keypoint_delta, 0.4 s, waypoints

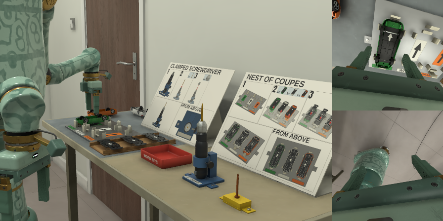R -270 340 759, -1 100 0, -26 0 -97, 110. L -308 328 1718, 0 100 0, 52 0 -85, 74. Base. Camera 406, 0 19 98, 100 0 0

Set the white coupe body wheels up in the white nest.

R500500500 L500467500
